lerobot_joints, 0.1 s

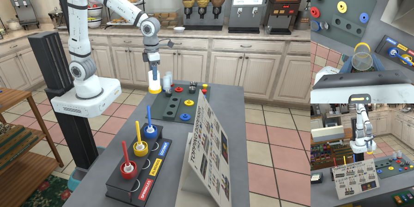R joints 1 8 116 1 57 -32, 479 -1 293, -1 2 -100, 51 -86 -2, 56. Torso joints 546. Base. Camera 799 -819 690, -31 78 -54, 94 33 -6
{"j1.pos": 0.6, "j2.pos": 7.6, "j3.pos": 115.6, "j4.pos": 1.2, "j5.pos": 57.1, "j6.pos": -32.2, "grip.pos": 51, "t1.pos": 545.6, "forward.pos": 0.0, "left.pos": 0.0, "turn_left.pos": 0.0}

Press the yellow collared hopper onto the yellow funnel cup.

{"j1.pos": 6.9, "j2.pos": 7.5, "j3.pos": 112.3, "j4.pos": 0.5, "j5.pos": 60.2, "j6.pos": -34.1, "grip.pos": 43, "t1.pos": 545.6, "forward.pos": 0.1, "left.pos": 0.0, "turn_left.pos": 0.0}
